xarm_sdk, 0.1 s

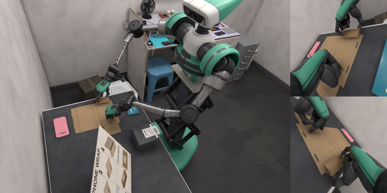R 552 -161 19, 13 7 -99, 86 50 14, 40, tips 14 9 115, 15 84 116, 6 44 74, -10 40 66, -21 39 60. L 532 10 15, 0 -2 -100, -77 64 -2, 0, tips 21 -44 80, 17 -47 124, 6 -44 75, -10 -40 66, -22 -39 60. Base. Camera 748 801 995, -34 -63 -69, -91 40 9
right.set_servo_cartesian([551.9, -161.2, 19.0, 171.9, 0.4, 120.1])
right.set_gripper_position(355)
right.move_thumb(14.4, 8.9, 115.4)
right.move_index(15.3, 84.2, 116.4)
right.move_middle(6.0, 43.9, 74.2)
right.move_ring(-9.7, 40.1, 66.0)
right.move_little(-21.4, 38.9, 59.7)
left.set_servo_cartesian([532.2, 9.5, 15.1, -179.1, -1.0, -130.1])
left.set_gripper_position(0)
left.move_thumb(21.1, -44.2, 80.3)
left.move_index(17.3, -47.1, 124.3)
left.move_middle(6.2, -43.9, 74.9)
left.move_ring(-9.8, -40.4, 66.1)
left.move_little(-22.3, -38.6, 60.0)
base.move(0.0, 0.0, 0.0)

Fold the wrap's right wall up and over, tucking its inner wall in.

right.set_servo_cartesian([552.9, -158.5, 17.6, 173.3, 0.6, 120.1])
right.set_gripper_position(352)
right.move_thumb(15.1, 8.9, 115.5)
right.move_index(14.4, 84.1, 116.4)
right.move_middle(6.0, 43.9, 74.3)
right.move_ring(-9.7, 40.2, 65.2)
right.move_little(-21.6, 38.8, 59.3)
left.set_servo_cartesian([531.0, 9.9, 6.4, -179.7, -1.0, -130.0])
left.move_thumb(21.7, -44.2, 80.7)
left.move_index(15.3, -58.1, 127.3)
left.move_middle(6.2, -43.9, 74.8)
left.move_ring(-10.2, -39.7, 65.7)
left.move_little(-22.1, -38.5, 60.8)
base.move(-0.1, 0.1, 0.0)
